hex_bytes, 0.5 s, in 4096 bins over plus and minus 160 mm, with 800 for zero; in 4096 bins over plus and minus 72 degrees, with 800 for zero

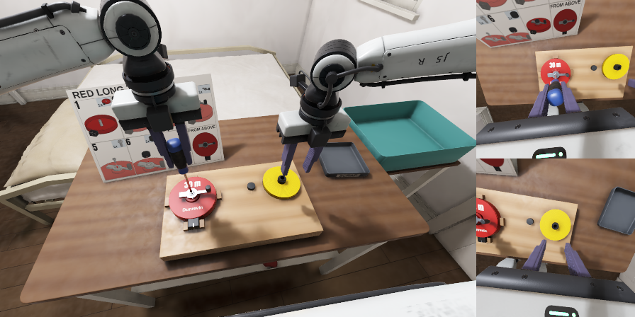R 148 397 302, 0 100 0, 99 0 16, 48. L -131 334 279, -1 100 1, 97 0 25, 29. Base. Head -8 50. Camera 1346, 0 77 64, 100 0 0

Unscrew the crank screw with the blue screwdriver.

8008008008008008009F08008027FD80E802190D5E800800800800800
